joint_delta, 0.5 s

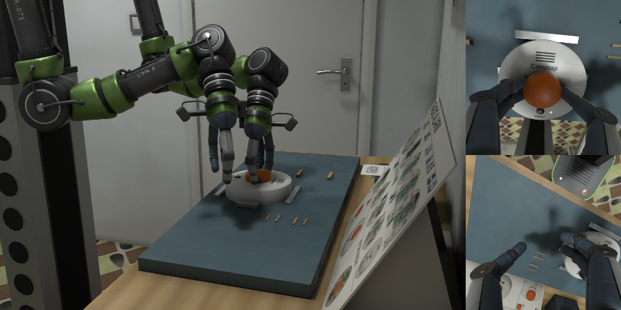R joints -19 0 112 -40 -100 -113, 465 -163 132, 0 0 -100, -51 86 0, 53, tips 0 -35 146, 12 35 147, -12 35 147. L joints -21 9 93 37 -86 113, 488 -6 76, 0 0 -100, -1 -100 0, 50, tips 0 33 144, 12 -34 146, -12 -34 146. Torso joints 761. Base. Camera 798 -1022 431, -33 90 -28, 94 33 -3

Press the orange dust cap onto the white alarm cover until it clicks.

R500500502500498499499t500500500i500500500m500500500 L502497505504496501488t500501500i500499500m500499500 B500500500
